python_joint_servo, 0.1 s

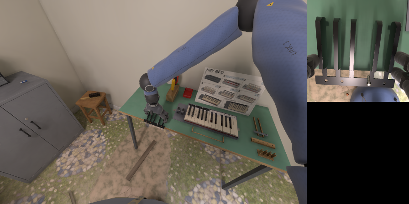R joints 112 -1 -128 112 -56 -5 -59, 657 91 52, 25 -7 -97, -23 -97 1, 126, tips 0 -77 177, 15 71 178, -15 71 178. Torso joints 686. Base. Camera 130 8 703, 71 14 -69, 19 -98 -1
arm.servo_j([1.954, -0.011, -2.227, 1.949, -0.982, -0.079, -1.031])
arm.gripper.move(0.126)
arm.move_thumb(0.000, -0.077, 0.177)
arm.move_index(0.015, 0.071, 0.178)
arm.move_middle(-0.015, 0.071, 0.178)
torso.move(0.686)
base.move(0.000, 0.000, 0.000)

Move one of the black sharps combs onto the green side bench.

arm.servo_j([1.930, -0.012, -2.239, 1.943, -0.971, -0.105, -1.033])
arm.gripper.move(0.111)
arm.move_thumb(0.000, -0.047, 0.179)
arm.move_index(0.015, 0.049, 0.180)
arm.move_middle(-0.015, 0.047, 0.179)
base.move(0.000, 0.000, 0.001)
